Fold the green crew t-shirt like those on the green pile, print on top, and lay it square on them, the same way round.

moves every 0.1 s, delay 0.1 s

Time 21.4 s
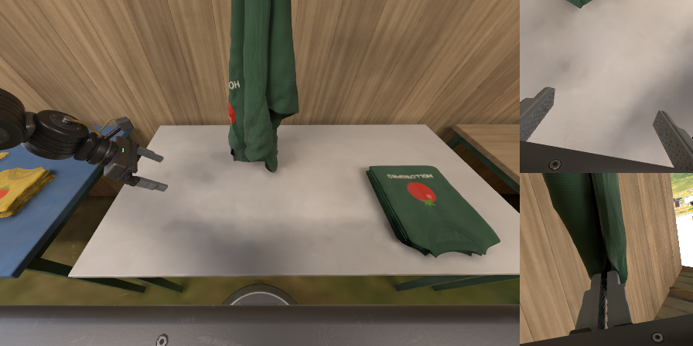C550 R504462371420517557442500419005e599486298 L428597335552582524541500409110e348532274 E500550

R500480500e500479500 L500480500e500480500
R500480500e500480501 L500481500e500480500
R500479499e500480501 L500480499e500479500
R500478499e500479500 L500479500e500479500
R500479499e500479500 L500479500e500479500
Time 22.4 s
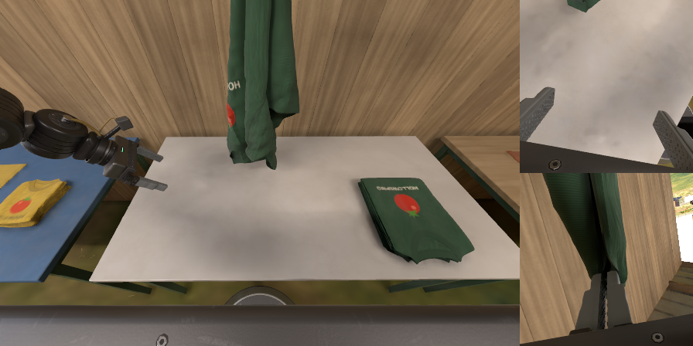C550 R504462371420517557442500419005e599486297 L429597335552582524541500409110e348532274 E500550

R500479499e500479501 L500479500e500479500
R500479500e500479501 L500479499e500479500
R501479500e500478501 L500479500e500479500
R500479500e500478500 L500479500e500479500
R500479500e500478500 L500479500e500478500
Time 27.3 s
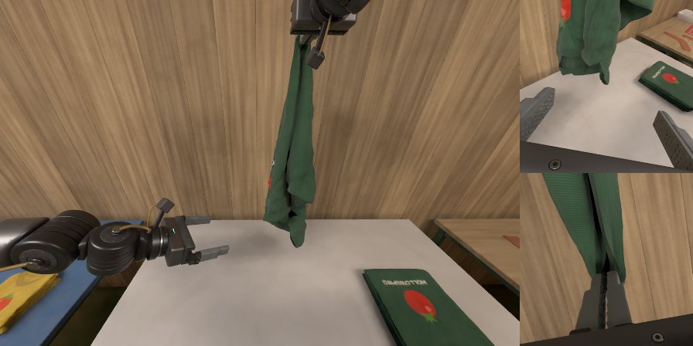C528 R530476384502518598400500502005e577481286 L474590337575537554557504418110e360550293 E500528

R515502506500516500500e470494496 L524490503505498492500
R515502506500516500500e466493493 L524490502505497492500
R514501505500516499500e464494493 L524489503505497492500
R514501505500516499500e464498497 L524490502506498492500
R515502506500516500500e463502499 L524490503506498492500
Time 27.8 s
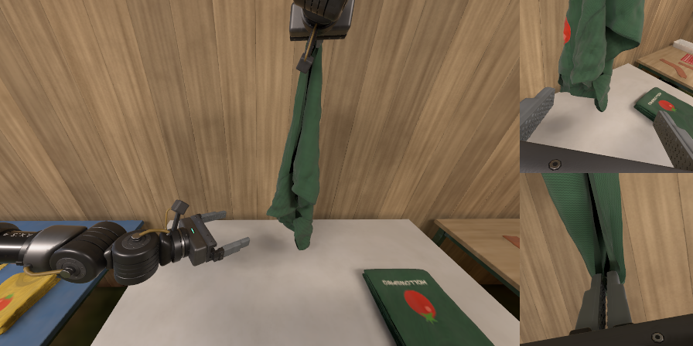C528 R537477387528518594404500528005e561479285 L486585339577523560561502421110e368560302 E500528

R515503506501516500500e461506501 L525490503506497492500
R515502506501516500500e461510506 L524489504505497492500
R515502505500516500500e461516511 L524490503505497492500
R514502504500516500500 L523490503505497492500
R511502503500513499500 L519493502504498494500
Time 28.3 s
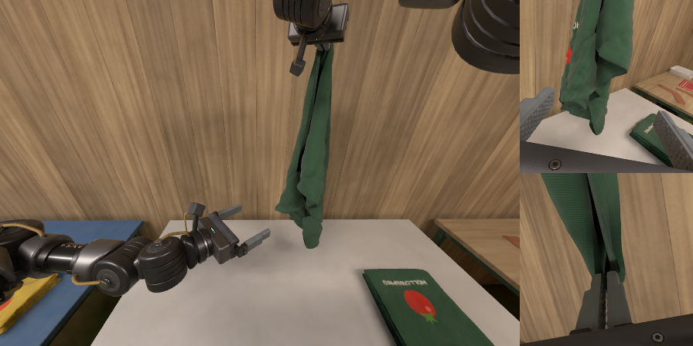C528 R545479390552518583415500553005e542485289 L498580340576507565565501424110e381578310 E500528

R507501502501509499500 L513493502503499495500
R504500500501505500500 L507496500502499497500
hold
L501499498
R501499499
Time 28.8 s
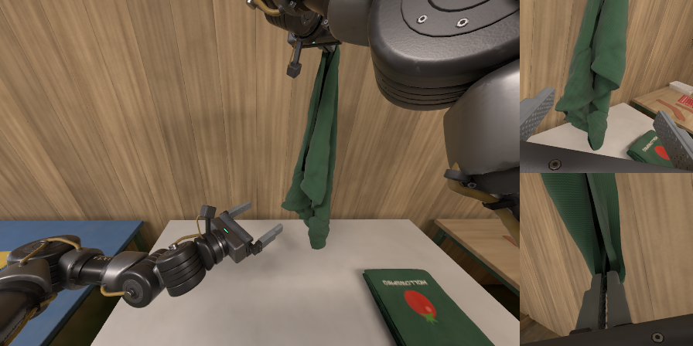C528 R547479390561517577422500562005e535490291 L503578340575500567567500425110e386586311 E500528

hold
hold
hold
hold
hold
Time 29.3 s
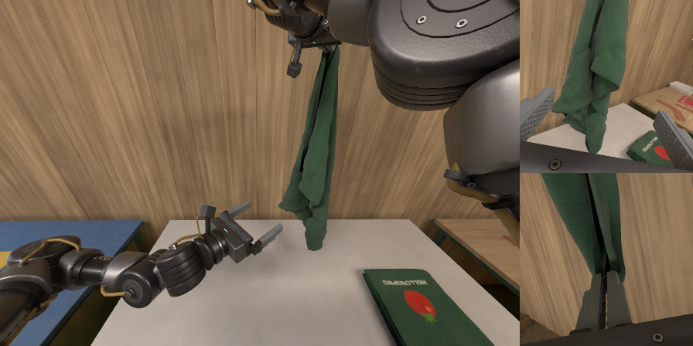C528 R547479391561517577422500562005e535490291 L503578340575500567567500425110e386586311 E500528

hold
hold
hold
hold
hold
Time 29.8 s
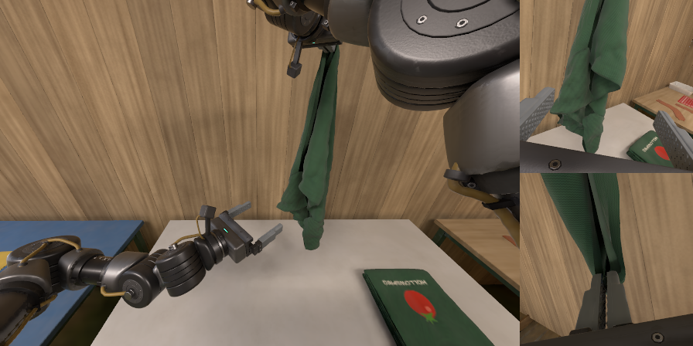C528 R547479391561517577422500562005e535490292 L503578340575500567567500425110e386586311 E500528

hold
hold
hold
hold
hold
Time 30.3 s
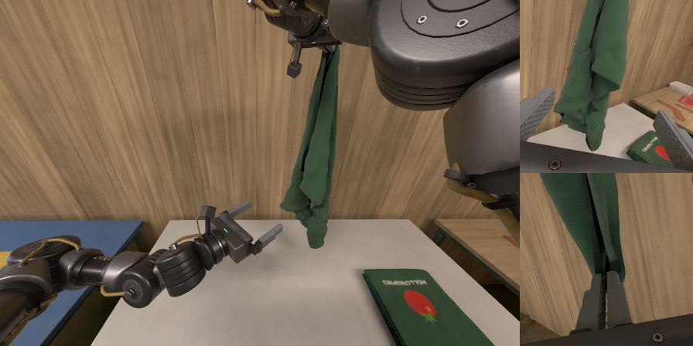C528 R547479391561517577422500562005e535490292 L503578340575500567567500425110e386586311 E500528

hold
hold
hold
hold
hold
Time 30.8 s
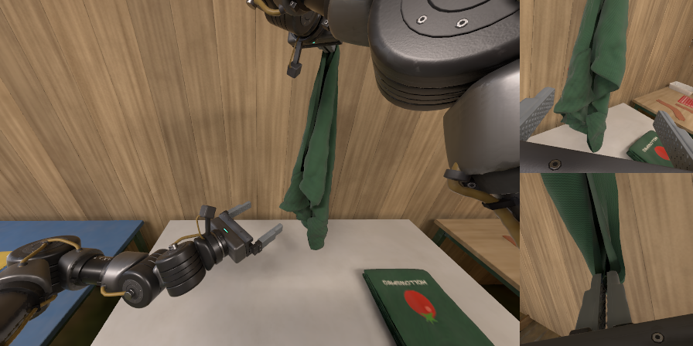C528 R547479391561517577422500562005e535490292 L503578340575500567567500425110e386586311 E500528

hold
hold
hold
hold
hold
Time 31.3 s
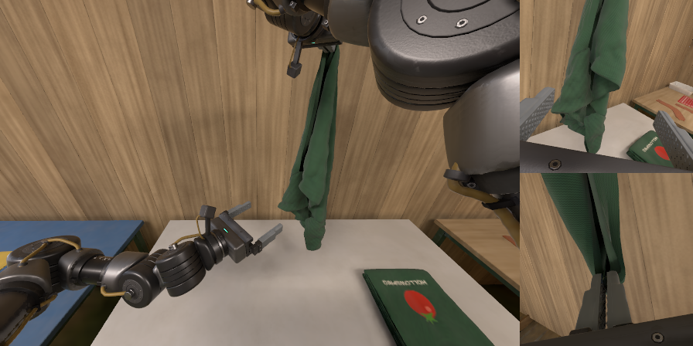C528 R547479391561517577422500562005e535490292 L503578340575500567567500425110e386586311 E500528

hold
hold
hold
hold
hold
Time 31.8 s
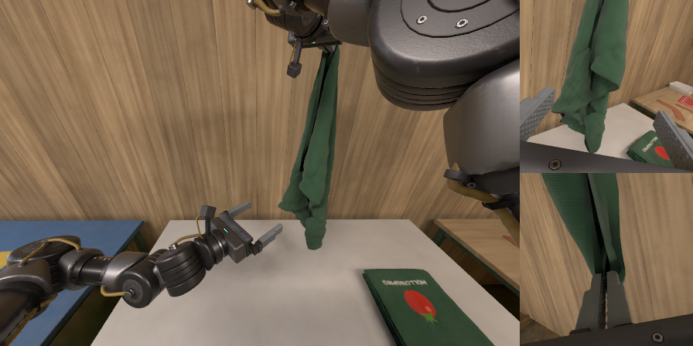C528 R547479391561517577422500562005e535490292 L503578340575500567567500425110e386586311 E500528

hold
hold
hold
L501500508500502500496
L502500517500505500487
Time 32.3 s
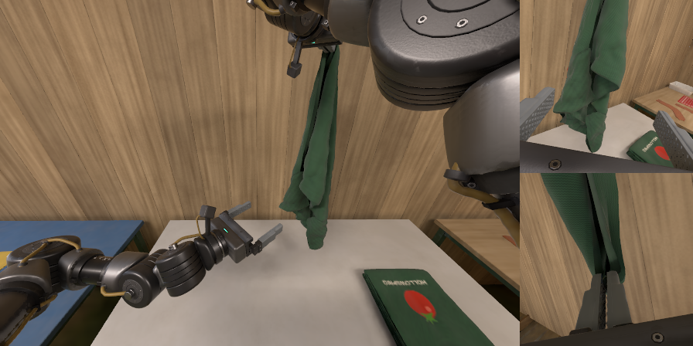C528 R547479391561517577422500562005e535490292 L503578341575500566566500425110e386585311 E500528

L502501528501509500500
L503502534500511500488
L504502539500512501500e497472504
L506502539500513501490e502477506
L508502538500515500500
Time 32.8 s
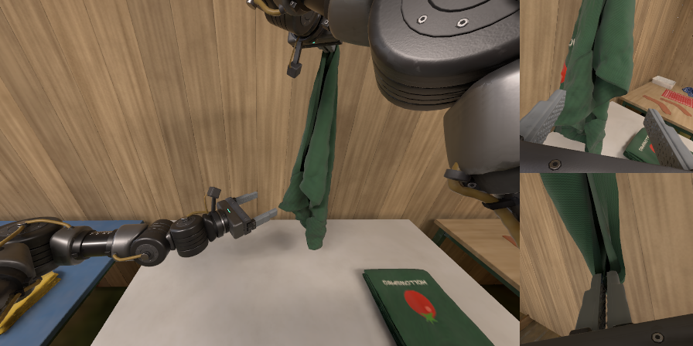C528 R547479391561517577422500562005e535490292 L505578358586499551551500414077e383571313 E500528

L510502537500515500491
L516502534500515501500
L523501530500514501492
L530501526500514500500
L533501522500512500496
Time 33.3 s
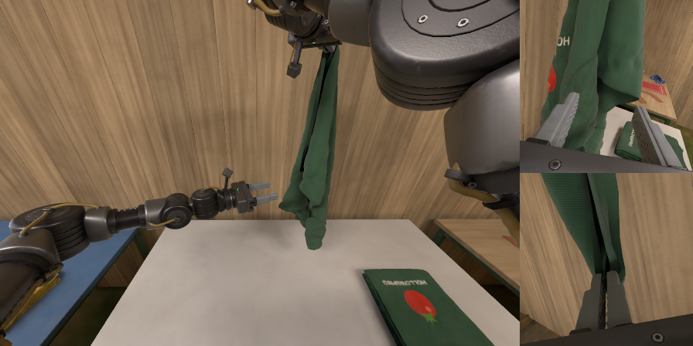C528 R547479391561517577422500562005e535490292 L516580376597500525525500403056e396569320 E500528

L529501517500510500500
L521501511500507500500
L511501506
hold
L499499500
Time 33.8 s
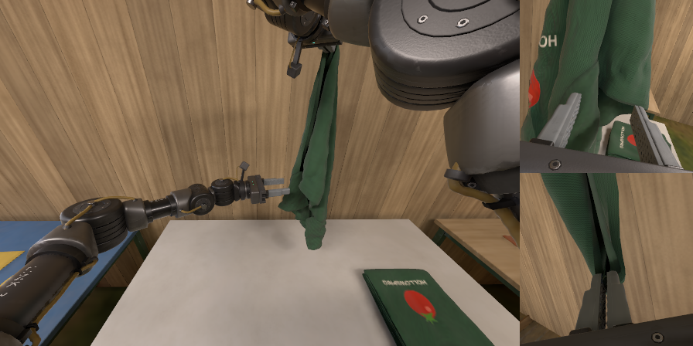C528 R547479391561517577422500562005e535490291 L524580380599500517517500401056e408570324 E500528

L499499499500500500500
hold
hold
hold
hold
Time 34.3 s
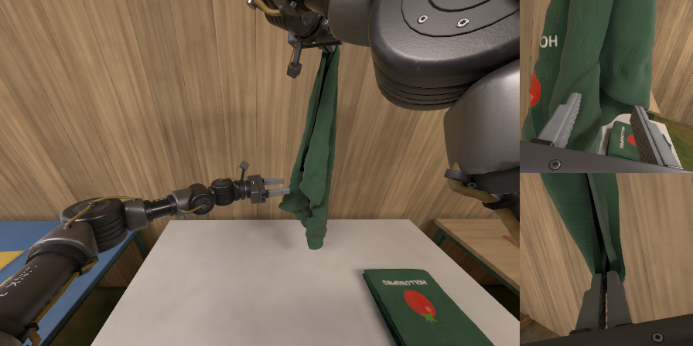C528 R547479391561517577422500562005e535490292 L524580380599500517517500401056e408570324 E500528

hold
hold
hold
hold
hold
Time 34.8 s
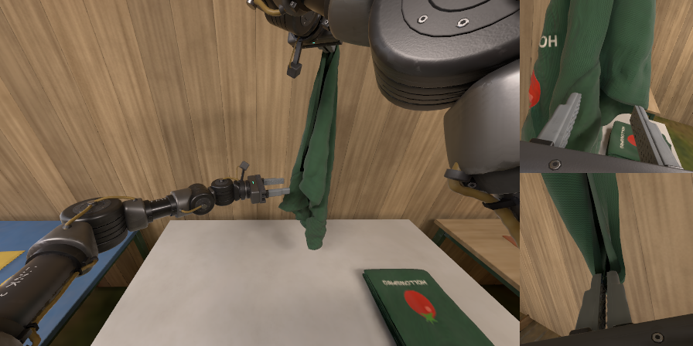C528 R547479391561517577422500562005e535490292 L524580380599500517517500401056e408570324 E500528

hold
hold
hold
hold
hold
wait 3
